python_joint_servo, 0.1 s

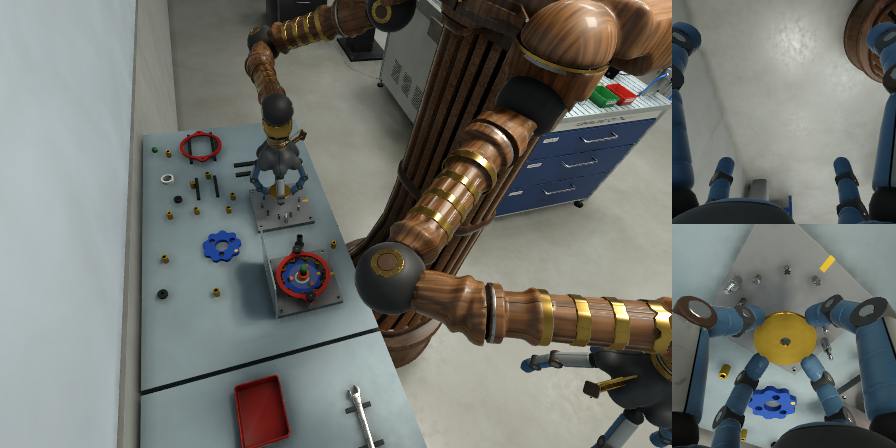R joints 59 64 -108 135 59 -97 7, 441 -165 937, 0 0 -100, 33 95 0, 62, tips 0 -40 179, 42 0 179, 0 42 178, -40 1 178. L joints 16 75 82 126 -82 -106 -20, 212 687 1111, 0 0 -100, 50 -87 0, 195, tips 0 110 179, 110 0 179, 0 -110 179, -110 0 179. Torso joints 424. Base. Camera 744 600 1763, -37 -53 -77, -87 48 9
right.servo_j([1.037, 1.110, -1.880, 2.358, 1.028, -1.695, 0.120])
right.gripper.move(0.062)
right.move_thumb(0.000, -0.040, 0.179)
right.move_index(0.042, 0.000, 0.179)
right.move_middle(0.000, 0.042, 0.178)
right.move_ring(-0.040, 0.001, 0.178)
left.servo_j([0.274, 1.301, 1.427, 2.206, -1.429, -1.846, -0.350])
left.gripper.move(0.195)
left.move_thumb(0.000, 0.110, 0.179)
left.move_index(0.110, 0.000, 0.179)
left.move_middle(0.000, -0.110, 0.179)
left.move_ring(-0.110, 0.000, 0.179)
torso.move(0.424)
base.move(0.000, 0.000, 0.000)

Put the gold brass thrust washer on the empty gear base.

right.servo_j([1.036, 1.107, -1.887, 2.353, 1.020, -1.690, 0.120])
right.gripper.move(0.048)
right.move_thumb(0.000, -0.029, 0.175)
right.move_index(0.025, 0.001, 0.173)
right.move_middle(0.000, 0.027, 0.172)
right.move_ring(-0.026, 0.001, 0.173)
